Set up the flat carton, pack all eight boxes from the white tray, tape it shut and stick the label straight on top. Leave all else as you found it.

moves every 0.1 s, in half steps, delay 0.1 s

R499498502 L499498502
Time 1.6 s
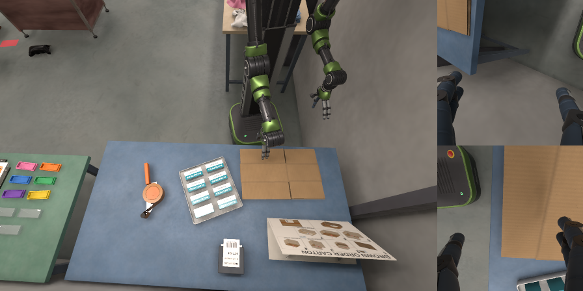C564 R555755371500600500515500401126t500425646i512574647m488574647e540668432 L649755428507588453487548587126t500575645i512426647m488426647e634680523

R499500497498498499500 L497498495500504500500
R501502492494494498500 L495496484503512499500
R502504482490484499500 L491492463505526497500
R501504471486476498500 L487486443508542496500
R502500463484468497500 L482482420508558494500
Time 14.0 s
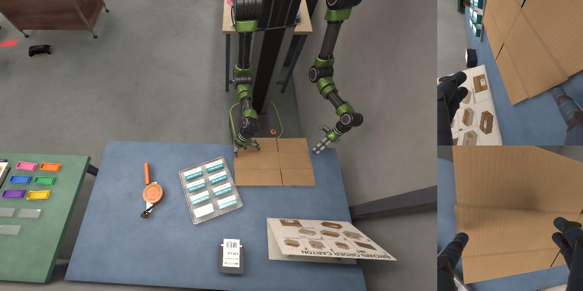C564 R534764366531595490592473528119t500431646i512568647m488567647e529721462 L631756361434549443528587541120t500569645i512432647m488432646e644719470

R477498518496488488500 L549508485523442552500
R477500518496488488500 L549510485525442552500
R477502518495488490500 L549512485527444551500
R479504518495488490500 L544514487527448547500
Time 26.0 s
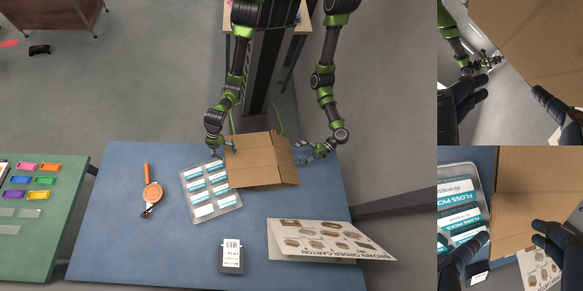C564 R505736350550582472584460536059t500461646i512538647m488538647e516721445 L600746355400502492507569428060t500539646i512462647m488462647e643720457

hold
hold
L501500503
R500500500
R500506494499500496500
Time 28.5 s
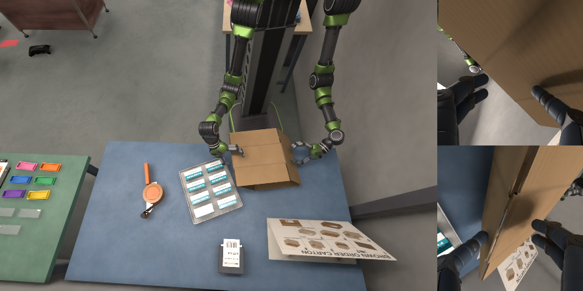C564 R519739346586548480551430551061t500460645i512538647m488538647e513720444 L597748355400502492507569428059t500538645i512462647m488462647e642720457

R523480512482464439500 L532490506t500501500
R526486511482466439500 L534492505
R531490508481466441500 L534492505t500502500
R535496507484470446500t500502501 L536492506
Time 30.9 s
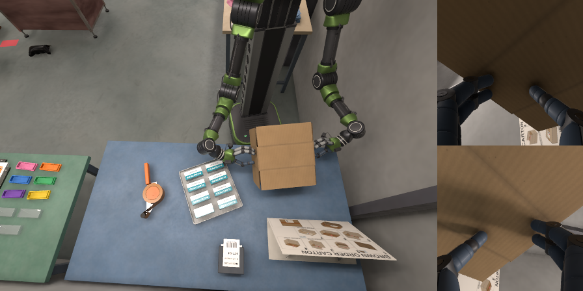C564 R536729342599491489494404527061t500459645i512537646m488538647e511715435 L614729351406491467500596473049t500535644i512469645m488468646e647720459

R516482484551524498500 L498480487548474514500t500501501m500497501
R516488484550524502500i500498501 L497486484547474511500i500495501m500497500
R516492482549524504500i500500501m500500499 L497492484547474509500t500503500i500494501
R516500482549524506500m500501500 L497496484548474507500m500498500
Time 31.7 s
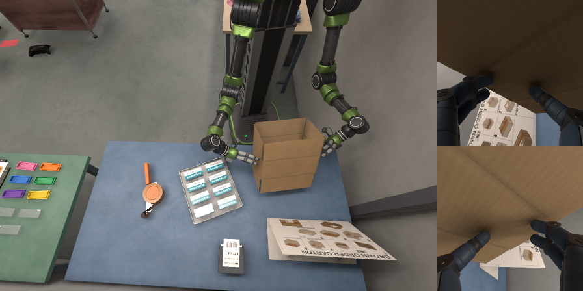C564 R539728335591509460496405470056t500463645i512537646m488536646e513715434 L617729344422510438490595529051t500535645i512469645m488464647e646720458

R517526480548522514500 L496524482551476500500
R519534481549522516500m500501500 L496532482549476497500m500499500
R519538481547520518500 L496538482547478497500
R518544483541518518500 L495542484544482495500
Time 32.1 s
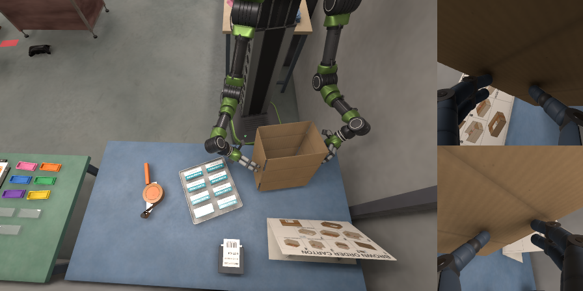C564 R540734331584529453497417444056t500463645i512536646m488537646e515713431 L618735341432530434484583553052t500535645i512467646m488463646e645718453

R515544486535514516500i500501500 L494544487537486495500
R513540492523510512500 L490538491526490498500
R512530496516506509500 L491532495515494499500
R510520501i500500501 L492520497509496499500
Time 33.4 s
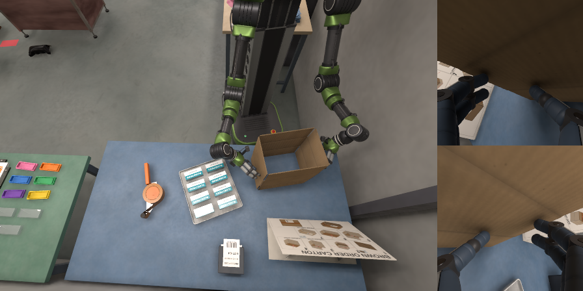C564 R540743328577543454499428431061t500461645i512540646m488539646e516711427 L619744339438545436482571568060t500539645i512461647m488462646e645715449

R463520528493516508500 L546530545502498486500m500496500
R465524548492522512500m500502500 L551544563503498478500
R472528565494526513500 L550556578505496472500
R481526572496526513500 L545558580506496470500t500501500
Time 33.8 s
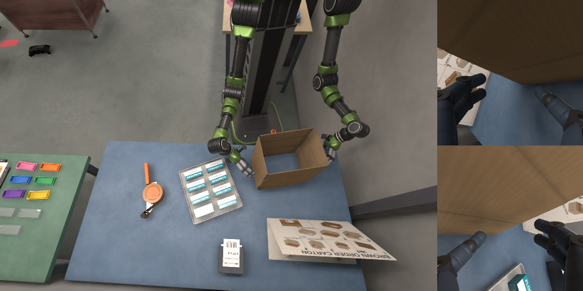C564 R534748334569545443495425434067t500457645i512542646m488541646e517718438 L628751348444552436489572569067t500542645i512458647m488458646e646720457

R489520564497522509500 L534550568506496475500
R494514549497516508500 L524536548504498482500
R498508527 L512520527503498491500
hold
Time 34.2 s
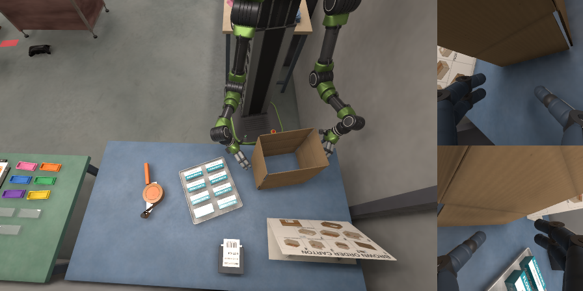C564 R532751343560548436492424436067t500457645i512542646m488542646e520724450 L633758358452560436496571570067t500543645i512458647m488458646e644723465

L501502504501500498500
hold
hold
L499496502
R501492503 L499492502
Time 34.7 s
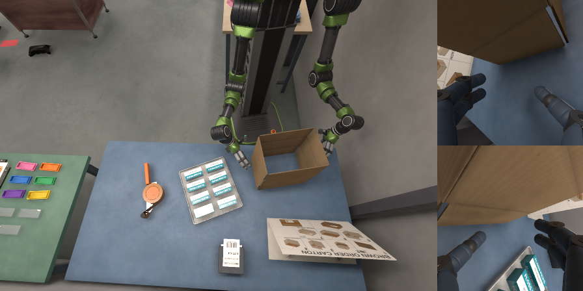C564 R532751343560548435492423436067t500457645i512542646m488542646e520724451 L633759358453561437497571571067t500543645i512458647m488458646e644724466

R501484503e499484497 L500482500e501484496
R501470503e499470497 L502470501e501470496
R501458503e499454497 L502458501e501454498
R501448503e499448497 L501448503e501448498
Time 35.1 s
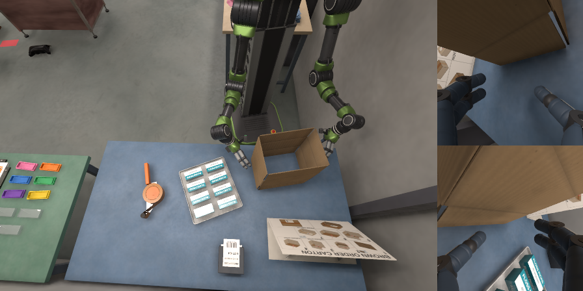C564 R532748343560548435492423436067t500457645i512542646m488542646e520720451 L633755358453561437497571571067t500543645i512458647m488458646e644720465

R501436503e499444496 L501438503e501446496
R499432502e500446494 L499434502e501446496
R499440502e499448496 L499442502e501448496
R499448502e499448496 L499448502e501448498
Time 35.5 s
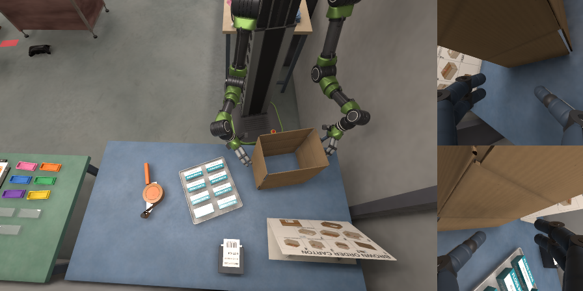C564 R532737344560548435492423436067t500457645i512542646m488542646e520711451 L633745358453561437497571571067t500543645i512458647m488458646e644710465

R501448503e499448497 L501448503e501448498
R501446503e499448496 L501446503e501448498
R501448503e499448496 L501448503e501448498
R501448503e499448496 L499448502e501448498
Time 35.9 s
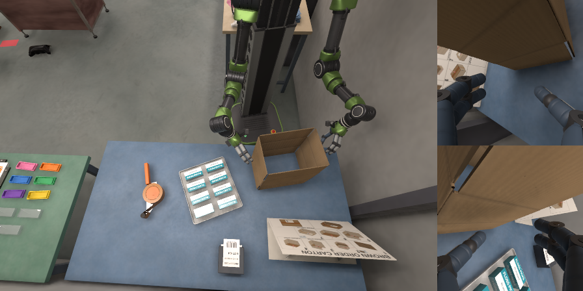C564 R532728344560548436492424436067t500457645i512542646m488542646e520702451 L633736358453561437497571571067t500543645i512458647m488458646e644701465

R499448502e499448496 L499450502e501448498
R499446502e499448496 L499448502e501448498
R499450502e499448497 L501450503e501448498
R501448503e499448497 L501448503e501448498
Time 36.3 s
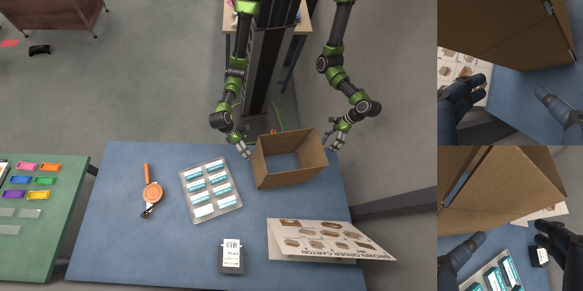C564 R532719344560548436492424436067t500457645i512542646m488542646e520693451 L633727358453561437497571571067t500543645i512458647m488458646e644693465

R501450503e499448497 L501448503e501448498
R501446503e499448496 L501446503e501448496
R501448503e499448496 L499448502e501448496
R501448503e499448496 L499448502e501448496
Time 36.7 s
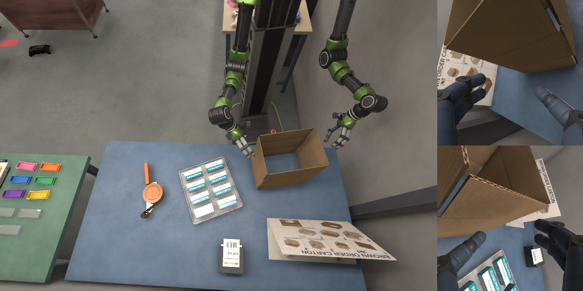C564 R532711344560548436492424436067t500457645i512542646m488542646e520684451 L633718358453561437497571571067t500543645i512458647m488458646e644684465

R501450503e499448497 L499450502e501448498
R501448503e499448497 L501448503e501448498
R499452502e499448497 L501452503e501448498
R499458502e501448498 L501460503e501448498
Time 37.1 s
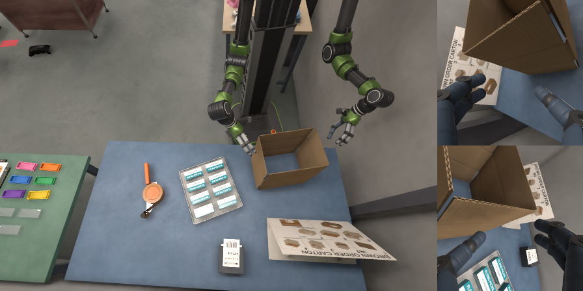C564 R532702343560548436492423436067t500457645i512542646m488542646e520675451 L633710358453561437497571571067t500543645i512458647m488458646e644675465

R499472504e501460498 L501472503e501460498
R501484504
hold
hold
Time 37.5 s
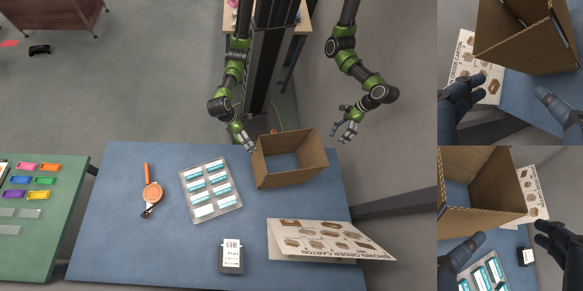C564 R532698344560548436492424436067t500457645i512542646m488542646e520670451 L633705358453561437497571571067t500543645i512458647m488458646e644670466

hold
L499496502
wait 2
B505493503
B514481509
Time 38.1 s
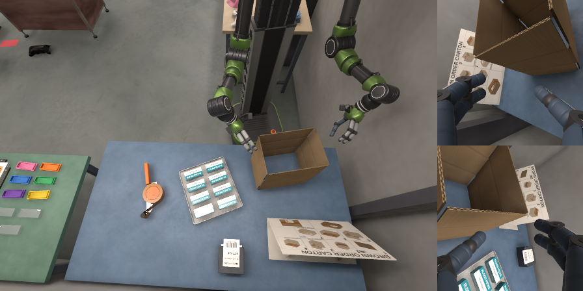C564 R532697344560548435492423436067t500457645i512542646m488542646e519671450 L633705358453561437497571571067t500543645i512458647m488458646e644670465

B524468515
R489506490503500499500 B530459519
R487508489 B533455520
B532457519
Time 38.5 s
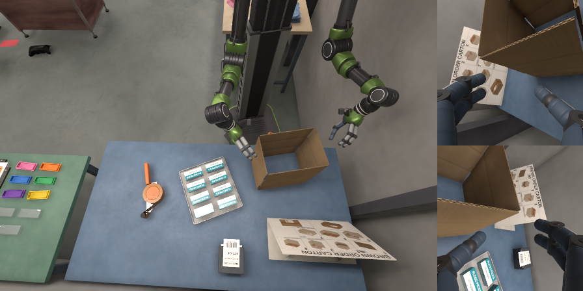C564 R528697330562548438495424436067t500457645i512542646m488542646e509670433 L628705349455561435493571570067t500543645i512458647m488458646e632670454

B527465516
B518477511
B507490505
hold
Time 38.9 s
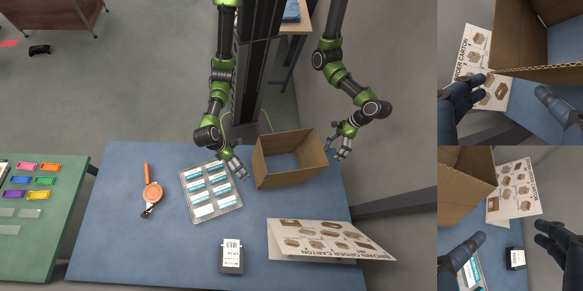C564 R522698314565548441497424435067t500457645i512542646m488542646e502671422 L622705337458562433491570570067t500543645i512458647m488458646e625670447

hold
hold
hold
hold
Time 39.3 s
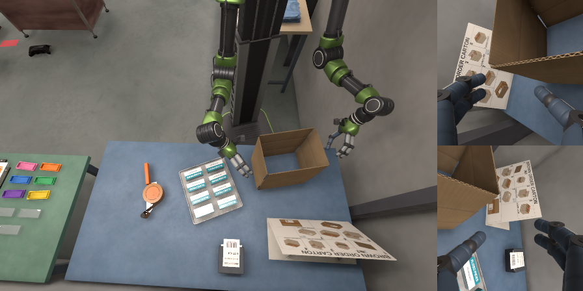C564 R524697317565548441498424435067t500457645i512542646m488542646e502670421 L624705341458561433490571570067t500543645i512458647m488458646e625670447

hold
hold
hold
hold
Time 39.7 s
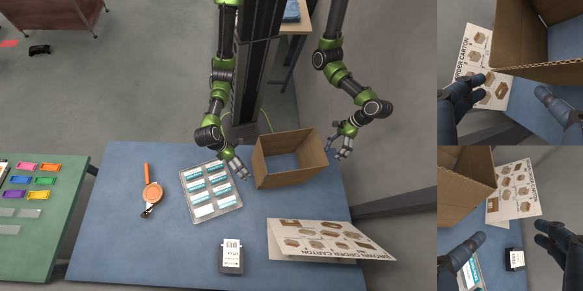C564 R523698315565548441498424435067t500457645i512542646m488542646e502670421 L622705338458561433491571570067t500543645i512458647m488458646e625670447

hold
hold
hold
R507504505501500503500
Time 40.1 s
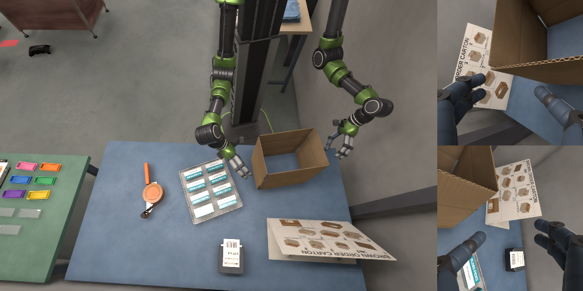C564 R524697316565548441498424435067t500457645i512542646m488542646e502670421 L623705339458561433491571570067t500543645i512458647m488458646e625670447

R515508515502498505500
R531516529504498511500 L502498505500498500500
R543522538505498513500 L504498506
R550526541506498516500 L505498504500496500500
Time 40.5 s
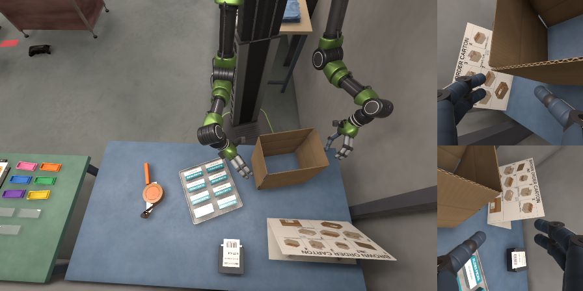C564 R527700318563552443501425434067t500457645i512542646m488542646e504672424 L623705339459561433490571570067t500543645i512458647m488458646e625670447

R550526541508496517500
R542522535507496514500 L504500502
R529516528507496509500 L502500501500498500500
hold
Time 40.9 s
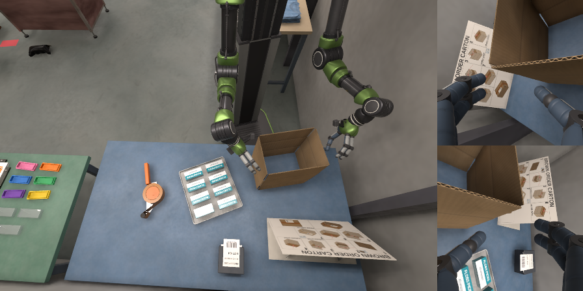C564 R534704325559560446509428431067t500457645i512542646m488542646e507673428 L624705339459561432489571570067t500543645i512458647m488458646e625670447

hold
hold
hold
R509498504 L490498502
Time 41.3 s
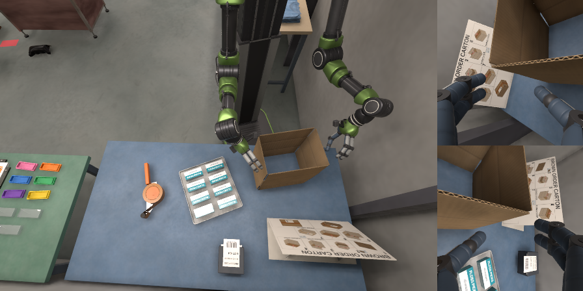C564 R536705326559561447511429430067t500457645i512542646m488542646e507673429 L624705339460561432489571570067t500543645i512458647m488458646e625670447

R520498504499500502500 L480498500
R538498508498502504500 L463498500499498497500
R553498509499504506500 L446498499500496496500
R569502512499506508500 L429502498501492492500
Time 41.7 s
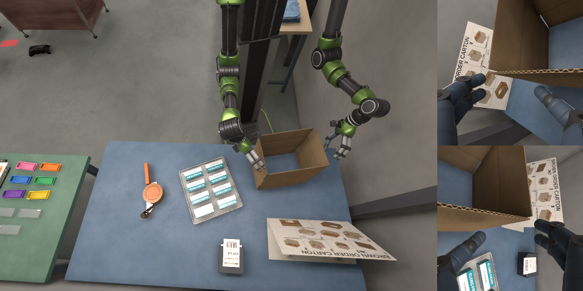C564 R541705327557562446511429430067t500457645i512542646m488542646e509673430 L618705339461562431489571570067t500543645i512458647m488458646e623671448

R580510512498508510500 L419510496502490490500
R581524513497512512500 L417524495501486487500
R581538513499514513500 L419536491501484487500
R571552513498518514500 L429552493502482486500
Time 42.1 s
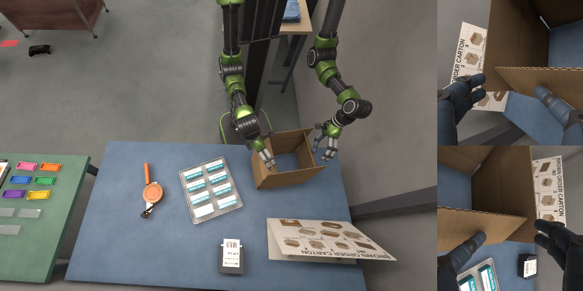C564 R554709328549565442512429430066t500458645i512542646m488542646e512674432 L605708337472565430489571570067t500542645i512458647m488458646e618671450

R560566513497518516500t500499501 L441566495503482484500t500501501
R542576509497520518500t500498501 L460578498503480482500t500502501
R524584506497522518500t500496501 L477584499502480479500t500504501
R503586503496522520500 L497584501502478479500
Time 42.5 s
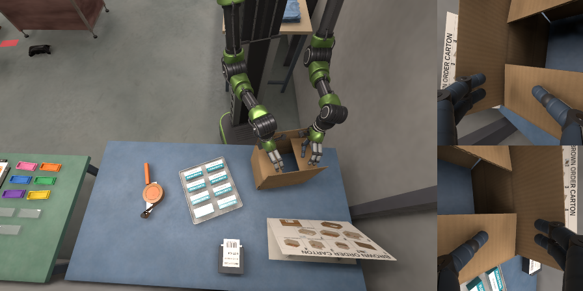C564 R562720330534569436512430430064t500461645i512542646m488542646e515674434 L598720336487569429489571570064t500539645i512458647m488458646e613671450

R484582502496522520500t500494500 L514580504502478479500t500506501
R470570500496522520500t500494500 L527570507502478479500t500506500
R461556499496520520500t500493500 L537558509504480480500t500506500
R461540499497518518500 L540540508503482482500t500506500
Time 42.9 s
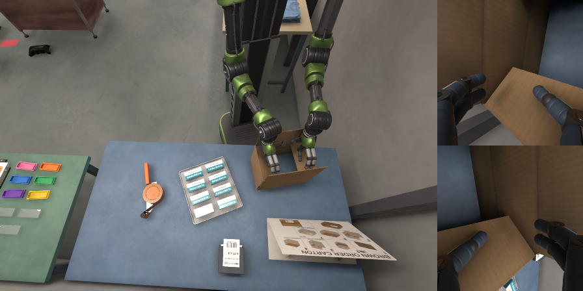C564 R557733329517571431511429430066t500458646i512542646m488542646e516674435 L602733337505571429489571570067t500542646i512458647m488458646e612671449

R464528498497516516500t500494500 L538526508502484486500
R470516498499512513500 L530516506501488487500
R477508499499508508500 L522510505499492491500
R485504500499504506500t500498500 L514504504501494494500
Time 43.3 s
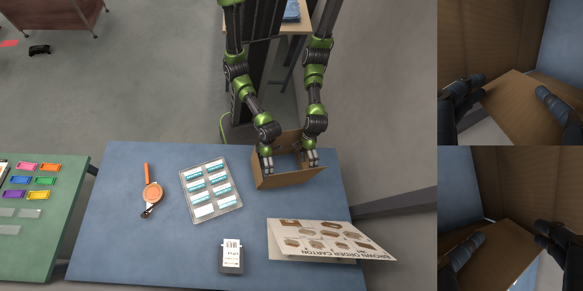C564 R552737328506571430511429430070t500455646i512542646m488542646e517674434 L607737337516571431489571570069t500545646i512458647m488458646e612671448

Li500501500m500501500
Rt500499500 Lt500496499i500503500m500503500
Rt500502500i500498500m500498500 Lt500493499i500506500m500506500
Rt500506500i500496500m500496500 Lt500493499
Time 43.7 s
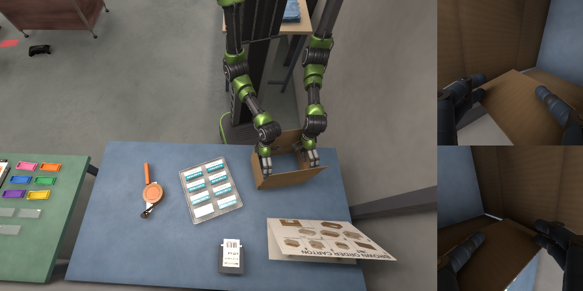C564 R551737328505571430512430430069t500455646i512542646m488542646e517674434 L608737338518571431489571570066t500543645i512461647m488458646e611671448

Li500502500m500504500
Ri500498500m500497500 Lt500498500i500499500m500503500
Rt500505500i500496500m500494500 Lt500496500i500504500m500508500
R507494503499498497500t500513498i500490499m500487499 L496496500498504504500t500489499i500510499m500514499
R518486503501494494500t500521495i500483497m500480497 L485488500499508508500t500480496i500516497m500521497
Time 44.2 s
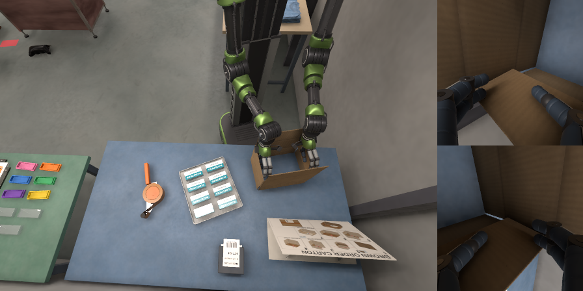C564 R551737328505571430512430430060t500461646i512537647m488539647e517674434 L608737338518571431489571570058t500538645i512464647m488460647e611671448

R533474505501488487500t500524494i500480496m500478496 L468474497498512514500t500476494i500519496m500523496
R543458505502482481500t500521494i500481496m500481496 L457458495497518518500t500480494i500518496m500519496
R547438507503478477500t500492504i500505502m500505502 L452438495495522522500t500509504i500495502m500494502
R543426507504476476500t500483507 L459426495497524523500t500518507
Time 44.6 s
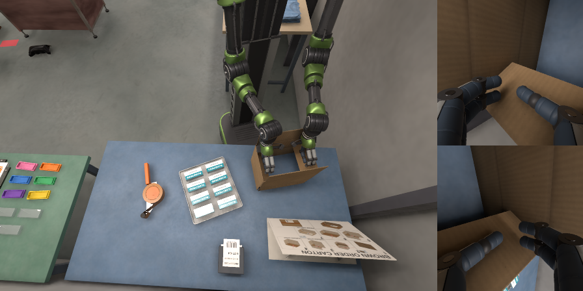C564 R557733329515571431511429430012t500486640i512516643m488516643e516674435 L602733337507571430489571570011t500513639i512485643m488485643e612671449

R528440505503482482500 L473440497497518516500t500516505m500488503
Rt500493501 Lt500505501
R504490502499496497500t500499500
Rt500502499 L499498502
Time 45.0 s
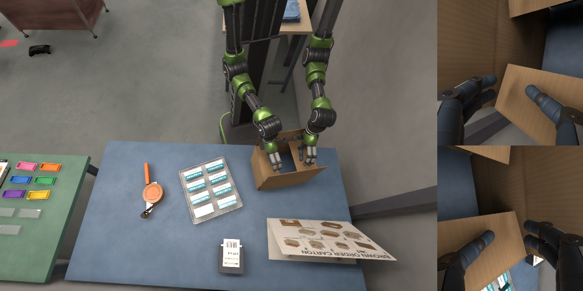C564 R562724330528570435511430430041t500469646i512528646m488527646e516674435 L598724336494570429489571570040t500530646i512473646m488472646e612671450

Lt500499500
hold
R500488504500498500500 L500490504500502500500
R501476507499494502500 L499476506500506500500
